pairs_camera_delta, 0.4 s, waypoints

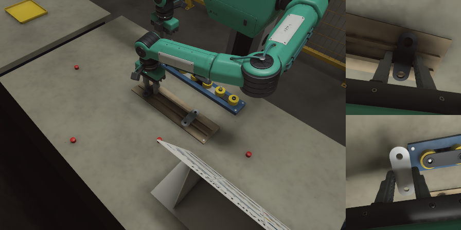R -35 -309 1035, -3 61 80, 74 55 -39, 29. L -86 -108 975, -2 59 81, -78 -51 36, 37. Base. Camera 742, 2 -60 -80

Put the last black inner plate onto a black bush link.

R: position x=+0 y=+0 z=+0 rotation rx=+0.5 ry=+0.2 rz=+0.4 grip=-11 | L: position x=+0 y=+0 z=+0 grip=-18 | base forward=+0 left=+0 turn_left=+0.0
